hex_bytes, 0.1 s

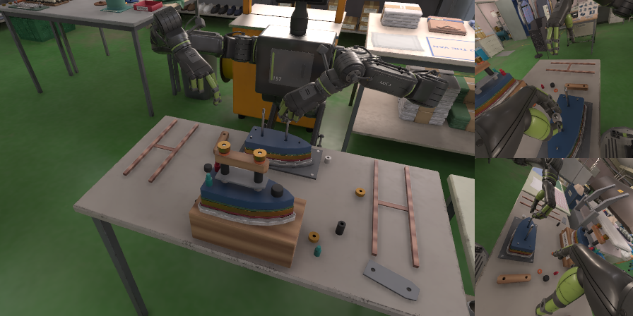R -102 443 843, 4 100 3, 72 0 -69, 96, tips 15 -12 123, 24 104 125, 6 106 125, -10 40 66, -21 39 60. L 158 497 800, -14 92 35, 94 1 34, 12, tips 15 -31 124, 25 -58 126, 6 -58 125, -10 -43 56, -22 -42 51. Base. Camera 667, 0 64 77, 100 0 0

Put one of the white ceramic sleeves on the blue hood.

8008008008008008000008008008008008008008008008008008008008008008007CC80587B800800800FEB800800800800800800800800800800800800800800800800800800
